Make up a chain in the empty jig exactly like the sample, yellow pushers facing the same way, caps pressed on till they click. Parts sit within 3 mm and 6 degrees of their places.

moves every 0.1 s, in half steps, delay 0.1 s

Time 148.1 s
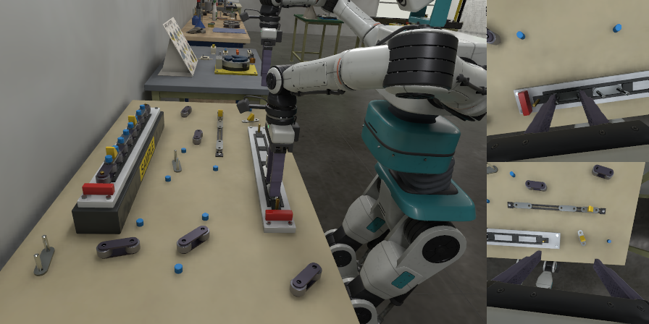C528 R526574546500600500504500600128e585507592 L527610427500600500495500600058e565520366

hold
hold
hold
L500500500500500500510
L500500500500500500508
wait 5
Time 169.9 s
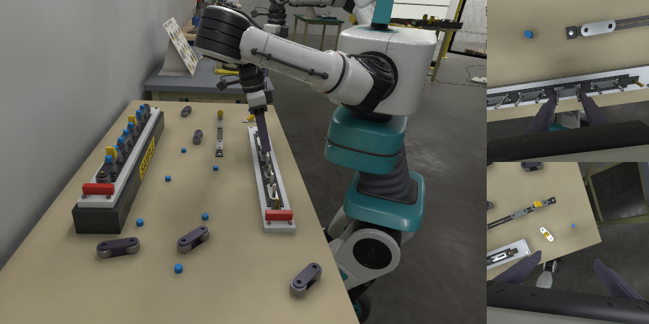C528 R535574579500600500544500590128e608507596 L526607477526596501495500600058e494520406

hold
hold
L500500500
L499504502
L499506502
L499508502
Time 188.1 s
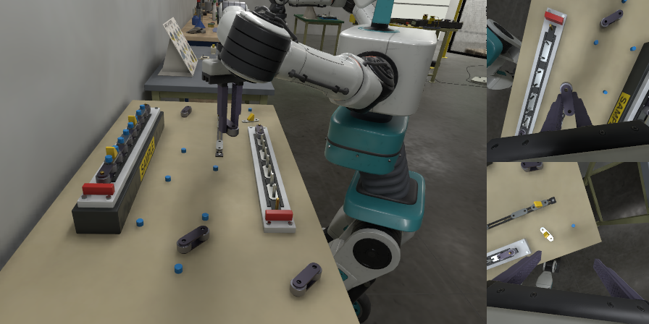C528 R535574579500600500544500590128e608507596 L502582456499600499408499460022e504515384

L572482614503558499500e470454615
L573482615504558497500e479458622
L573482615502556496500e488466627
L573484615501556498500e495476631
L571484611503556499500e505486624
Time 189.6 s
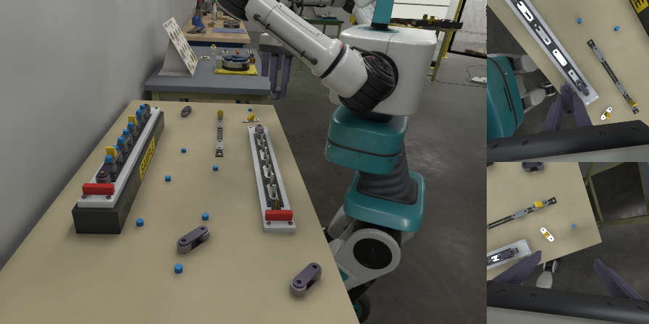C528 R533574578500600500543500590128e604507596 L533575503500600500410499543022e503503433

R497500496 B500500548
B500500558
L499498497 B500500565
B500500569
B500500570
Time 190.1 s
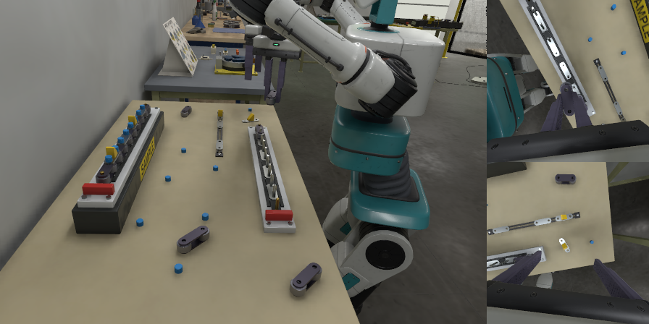C528 R511574559500600500523500597128e575507592 L527575487500600500403500522022e514503410

L500500500 B500500567
R500500500 B500500561
B500500553
B500500542
B500500529
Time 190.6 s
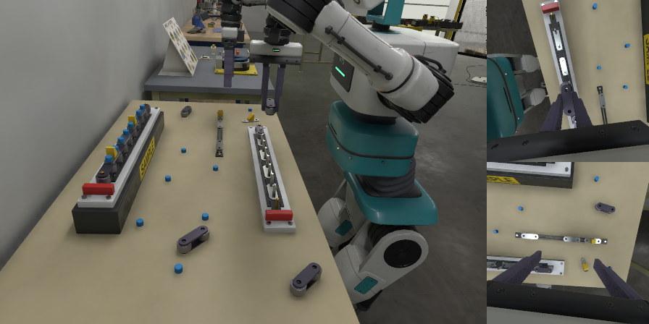C528 R492574534500600500499500600128e548507582 L525575468500600500400500499022e529503391

R501500503 L501498503 B500500515
hold
R501500503
hold
hold
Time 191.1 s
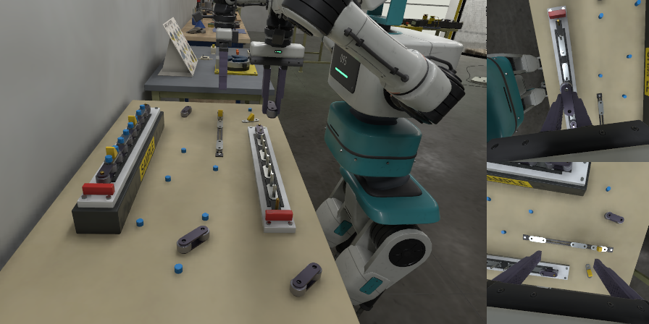C528 R490574530500600500495500600128e546507581 L525575465500600500400500495022e531503390

L500504500
L500526500
L500554500
L500584500
L500602500
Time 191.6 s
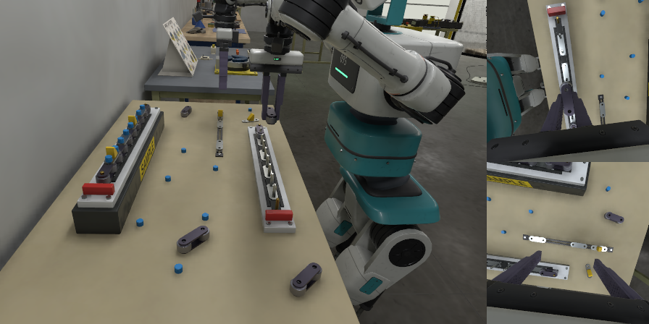C528 R490574530500600500495500600128e546507581 L525584465500600500400500495022e528508391

L500588500
L500562500
L502532501
hold
L500498500
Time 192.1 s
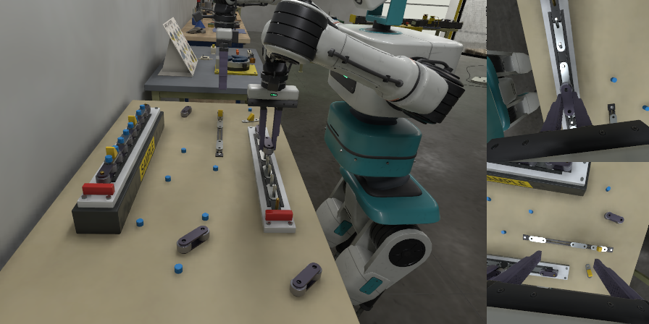C528 R490574530500600500495500600128e546507581 L525602465500600500400500495022e525515392

hold
hold
L500502500501500498500
L500504500501502498500
L500508500
L499510502e500498504
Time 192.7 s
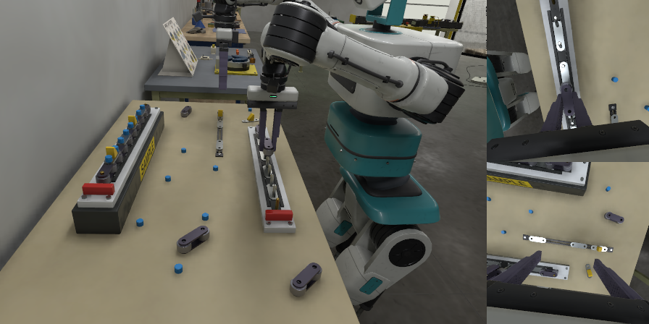C528 R490574530500600500495500600128e546507581 L525603465500600500400500496022e524516392

L500510500
L500508500
L500510500
L500510500
L500508500
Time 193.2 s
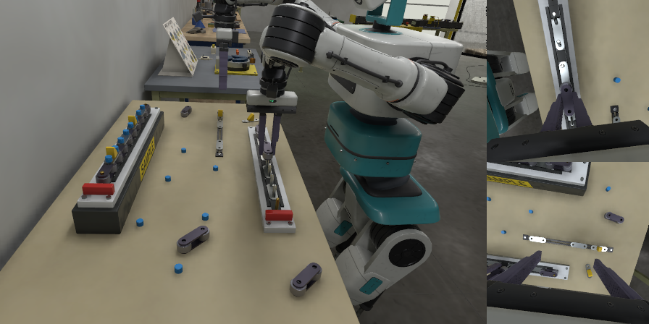C528 R490574530500600500495500600128e546507581 L525606465500600500400500496022e524517393

L500508500
L500510500
L500510500
L500510500
L500510500
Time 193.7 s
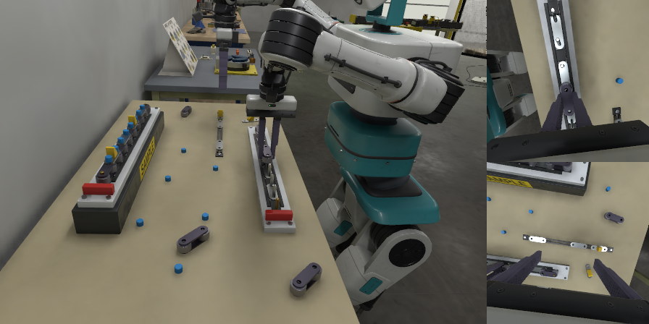C528 R490574530500600500495500600128e546507581 L525609465500600500400500496022e524518393

L500510500
L500508500
L500508500
L500508500
L500506500
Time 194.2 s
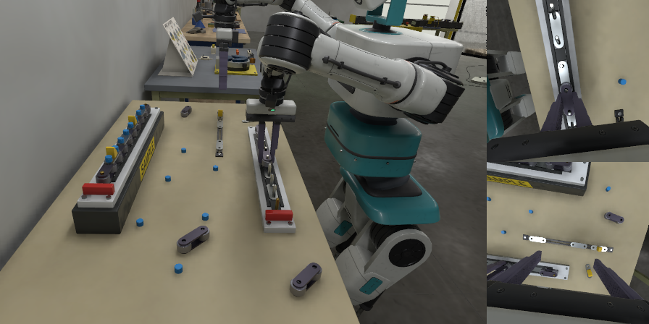C528 R490574530500600500495500600128e546507581 L525612465500600500400500496022e523520394

hold
hold
L500500500500500500510
L500500500500500500507
hold
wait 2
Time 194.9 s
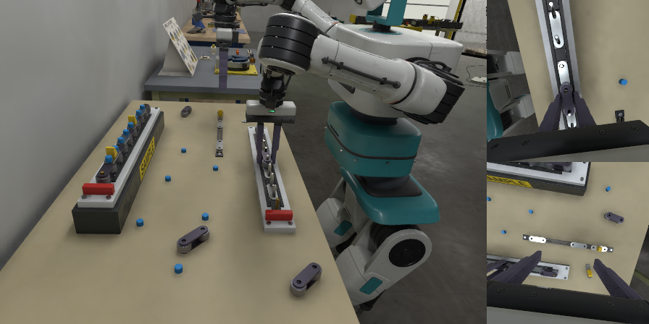C528 R490574530500600500495500600128e546507581 L525612465500600500400500496029e523520394

hold
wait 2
L501468498
L498436495
L489422478500506500500
L478428455500512500509
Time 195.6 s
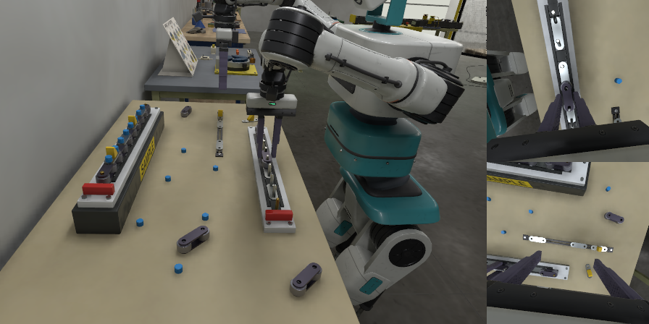C528 R490574530500600500495500600128e546507581 L525605464500600500400500496029e524517392

L465460425500518500500
L452494401498524499500e531512415
L446512386498528499500e537522411
L444516383498530499500
L445516381498530499500
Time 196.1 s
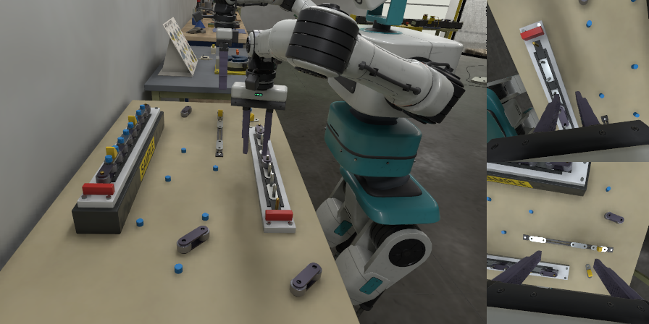C528 R490574530500600500495500600128e546507581 L514597442500600501401500515038e533517370

L442516382499530502500
L442516382499532502500
L442516382497532501500e539520455
L442516382497530501500e534516466
L444516383497530501500e527518474
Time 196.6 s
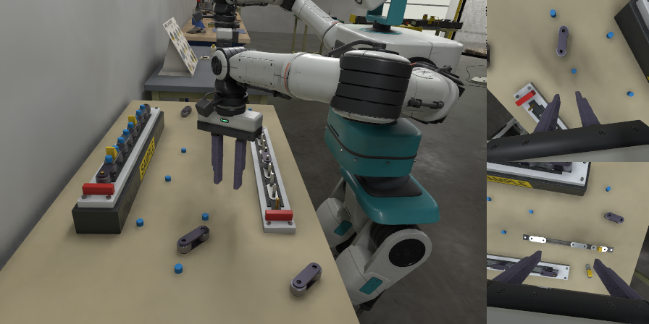C528 R490574530500600500495500600128e546507581 L496601406500600501411500546038e547527349

L447514389497528501500e519518481
L453514404499524502500e511516488
L468522436499518502500e503514495
L481530467497510501500e497510501
L490520488
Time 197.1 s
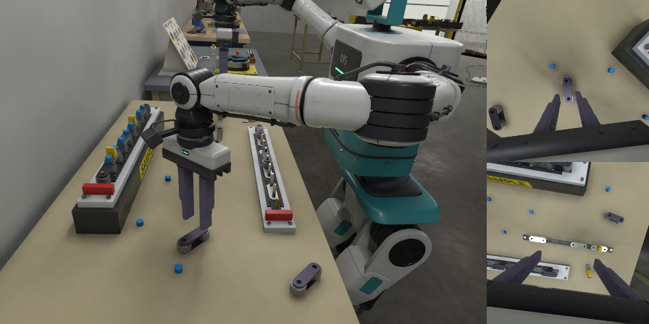C528 R490574530500600500495500600128e546507581 L484607381501600500423500564038e550531346

hold
hold
hold
hold
hold
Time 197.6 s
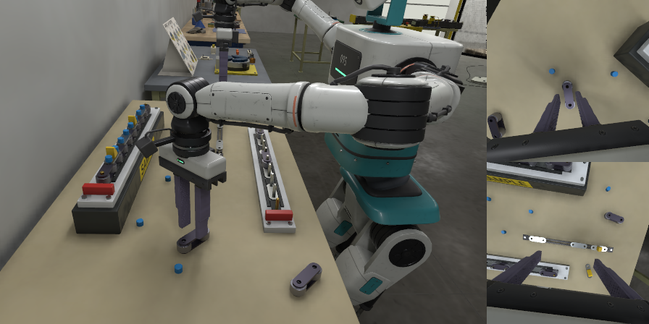C528 R490574530500600500495500600128e546507581 L484608381500600499424501565038e550531346

hold
L499500502
hold
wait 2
L502516501502500501500
L501532503
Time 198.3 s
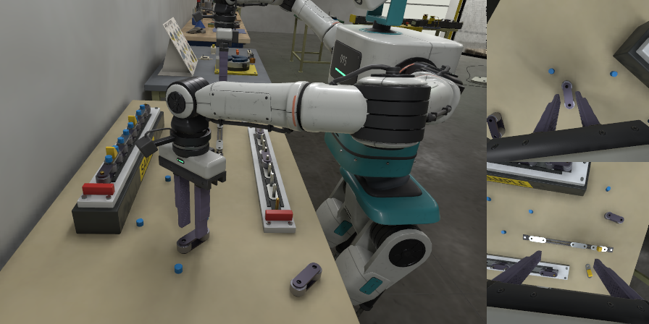C528 R490574530500600500495500600128e546507581 L484609381500600500424500565038e549531347

L501538503
L500534500
L500522500
L500510500
hold
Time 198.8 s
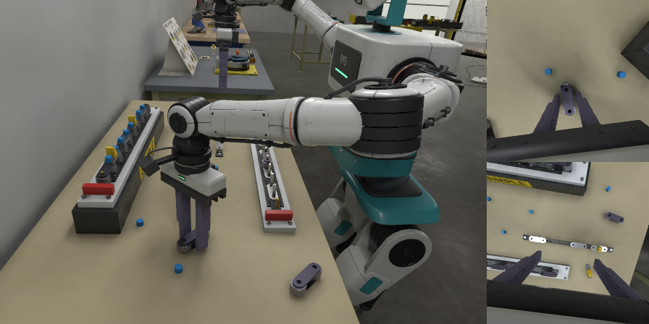C528 R490574530500600500495500600128e546507581 L484617381500600500424500565038e549535347

hold
L500500500500500500472
hold
hold
hold
hold
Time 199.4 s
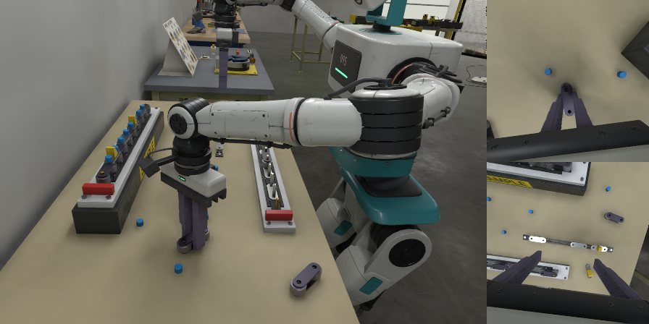C528 R490574530500600500495500600128e546507581 L484617381500600500424500565022e549535346

hold
L504474505
L511452514500496500500
L528452542500484500500
L549466571500474500500
L567472593500466500500e501478503
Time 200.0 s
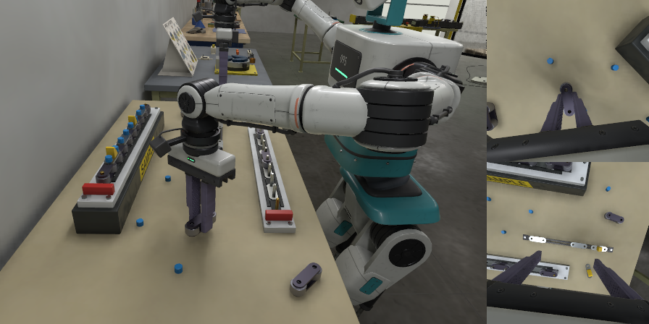C528 R490574530500600500495500600128e546507581 L490608390499600500417500556022e550531346

L576472605503462499500e492474511
L579472609503460499500e483474520
L578472610501460498500e471472530
L578470610501460498500e463468541
L578470610503460499500e460462551
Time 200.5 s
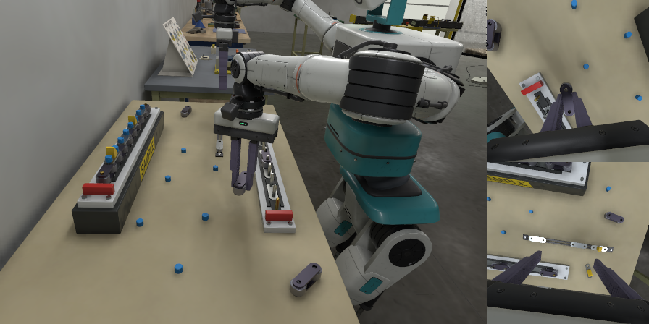C528 R490574530500600500495500600128e545507581 L512601420499600499402499521022e545523353

L573474603503462499500
L563482587501468498500
L541508560501478498500
L522532532503488499500
L510526512
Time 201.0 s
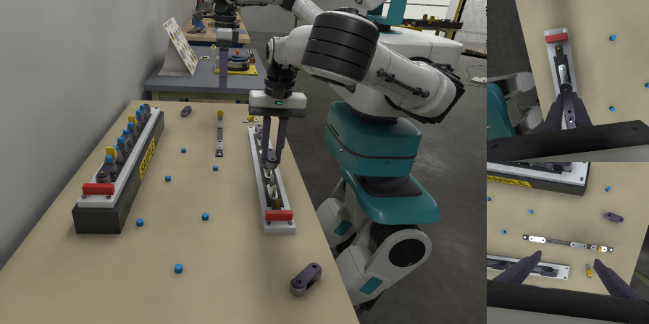C528 R490574530500600500495500600128e545507581 L527601439499600500400499495022e535518366

hold
hold
hold
L497502501
L497506501499500497500
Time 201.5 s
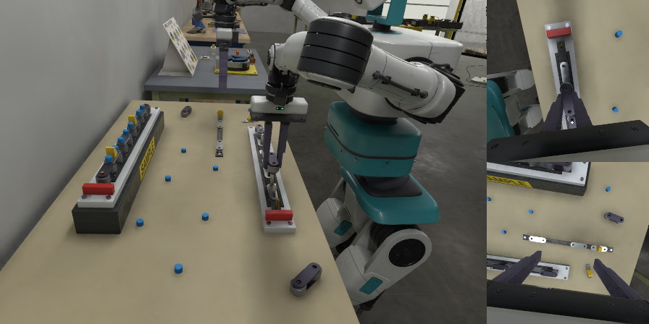C528 R490574530500600500495500600128e546507581 L527602439499600500400499495022e535518366

L499508502
L500510500
L500510500
L500510500
L500510500
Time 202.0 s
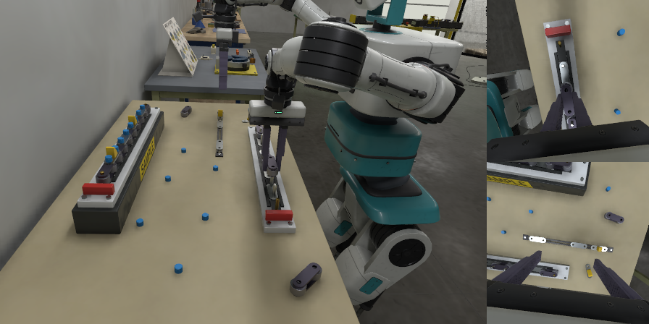C528 R490574530500600500495500600128e546507581 L527605440501600500400501495022e534520367

L500510500
L500510500
L500510500
L500508500
L500508500
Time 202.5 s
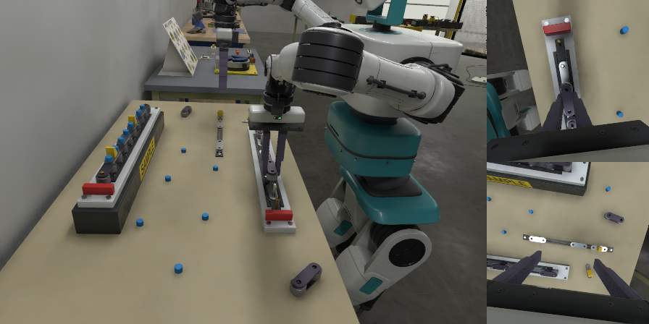C528 R490574530500600500495500600128e546507581 L527608439501600500400501495022e533522367

L500510500
L500510500
L500510500
L500510500
L500510500
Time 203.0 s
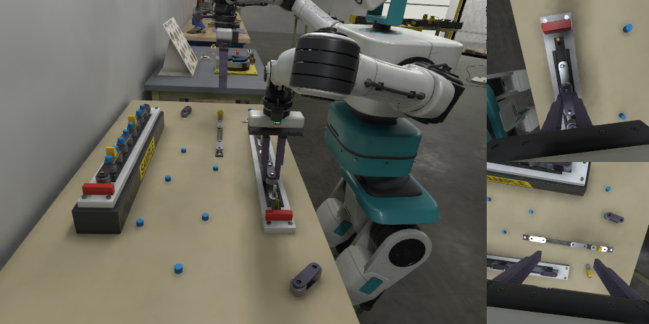C528 R490574530500600500495500600128e546507581 L527611439501600500400501495022e532523367

L500508500
L500504500
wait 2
L500502500500500500510
L500502500500500500507e500494504
hold
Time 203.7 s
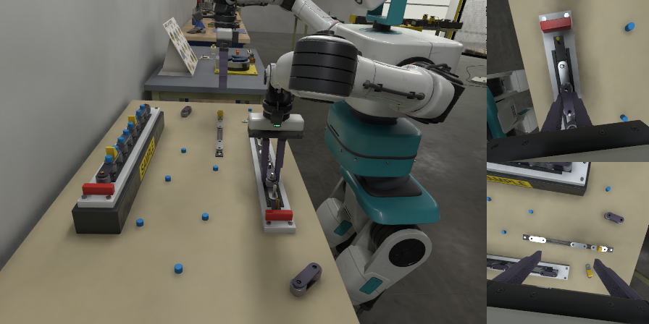C528 R490574530500600500495500600128e545507581 L527612439500600500400500495022e532523368

hold
hold
hold
hold
hold
L500470500
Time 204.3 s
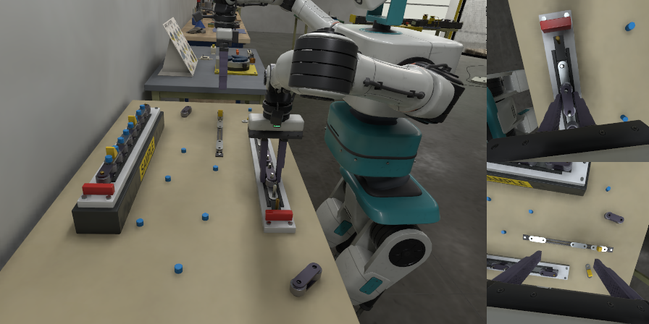C528 R490574530500600500495500600128e546507581 L527613440500600500400500495029e532523368

L499440497500502500500
L498424478500506500500
L494426456500512500509
L488454424500520500500
L485486395498528499500e572522418
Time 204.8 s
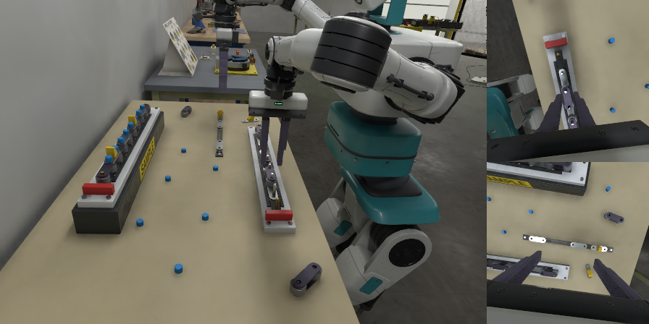C528 R490574530500600500495500600128e546507581 L525596430500600501400500505038e542518357

L486502380498532499500e584532417
L489506375498534499500e594534423
L500508374498534499500
L510508372497534501500
L524506375497534501500
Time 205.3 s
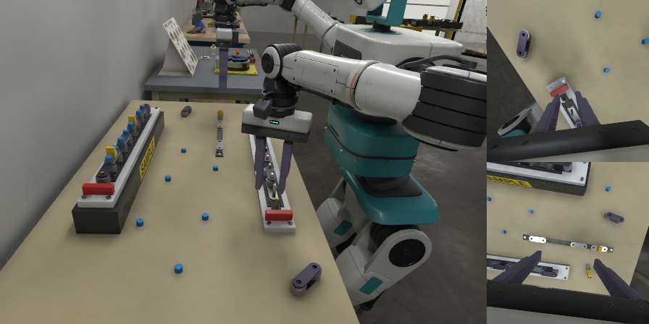C528 R490574530500600500495500600128e546507581 L523596399500600501406500533038e563527339

L535506376498534499500
L543506378496534498500
L548510385496534500500
L545520401497528501500
L536532422498522499500
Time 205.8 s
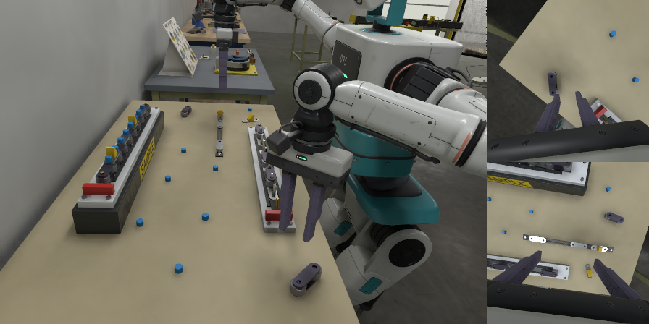C528 R490574530500600500495500600128e546507581 L533598366500600501421499561038e596542330

L520546454496514498500
L507554481e516512504
L501536494
hold
hold
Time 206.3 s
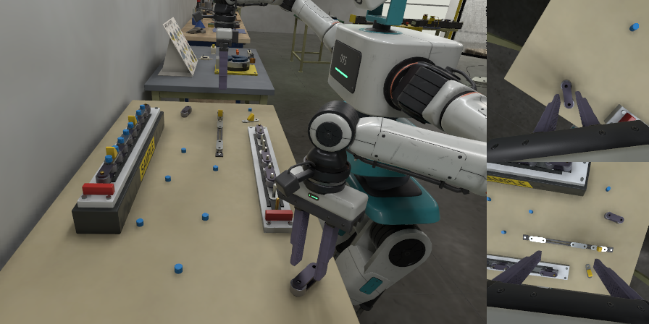C528 R490574530500600500495500600128e546507581 L537609357500600500426500568038e607547331

hold
L502516501
L502530501
L500534500
L499532502
L500522500
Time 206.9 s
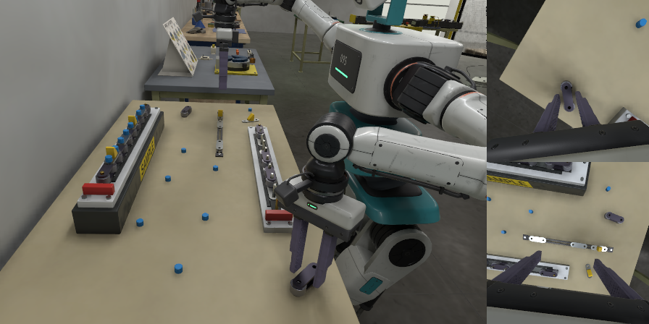C528 R490574530500600500495500600128e546507581 L537614358500600500426501568038e607547331

L500510500
hold
hold
L500500500499500502472
hold
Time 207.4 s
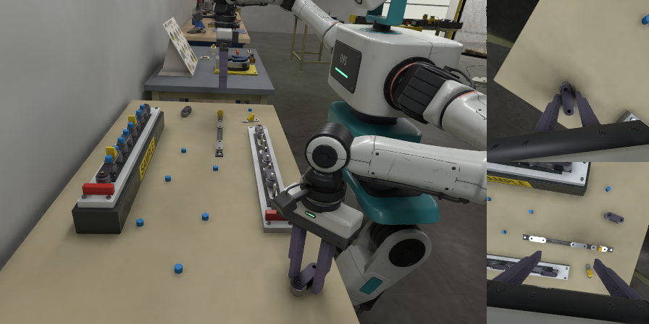C528 R490574530500600500495500600128e546507581 L537617358500600500426500568038e607547331

hold
hold
hold
hold
hold
